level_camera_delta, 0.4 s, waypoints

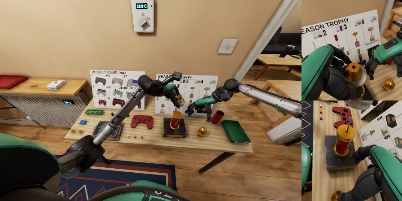R 265 463 340, -2 94 -35, -80 20 57, 81, tips 15 -1 125, 24 94 125, 6 95 125, -10 41 66, -22 39 59. L 138 360 364, 57 80 -16, -27 0 -96, 34, tips 14 -13 124, 15 -79 125, 6 -45 63, -10 -42 56, -22 -41 51. Base. Camera 627, -1 70 72, 100 1 0

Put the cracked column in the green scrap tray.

R443469527494562536499t500500500i500500500m500500500r500500500l500500500 L431488554500489500486t502485498i502515498m500500500r500500500l501501501 B501500500
